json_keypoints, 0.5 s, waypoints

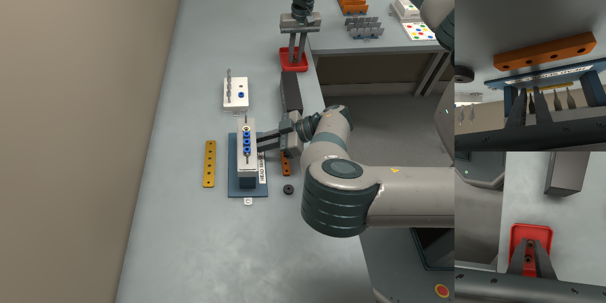R 444 -481 36, 0 0 -100, 100 0 0, 19. L 632 -73 30, 86 -12 -50, 14 99 0, 16. Base. Camera 647 477 729, 5 -61 -79, -100 -1 -5
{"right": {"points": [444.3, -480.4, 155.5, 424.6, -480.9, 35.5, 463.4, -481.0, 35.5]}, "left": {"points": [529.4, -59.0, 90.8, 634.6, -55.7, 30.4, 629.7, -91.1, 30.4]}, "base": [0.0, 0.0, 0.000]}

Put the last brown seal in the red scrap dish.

{"right": {"points": [444.2, -481.1, 142.4, 434.2, -481.6, 22.4, 454.2, -481.6, 22.4]}, "left": {"points": [529.8, -58.9, 90.6, 635.0, -55.7, 30.3, 630.1, -91.0, 30.4]}, "base": [-0.1, 0.0, 0.000]}
